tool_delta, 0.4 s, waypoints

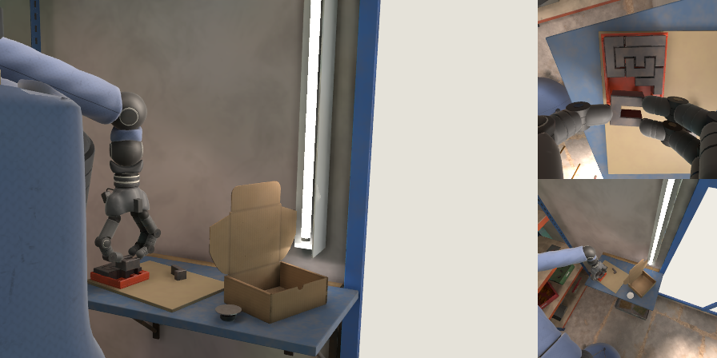R -326 441 1389, 1 100 0, 63 0 77, 32, tips 0 -29 159, 15 26 160, -15 26 160. Base. Camera 516, 1 17 99, 100 -3 0

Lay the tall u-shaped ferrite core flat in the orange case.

R515492507500501489486t500507497i500495498m500494497
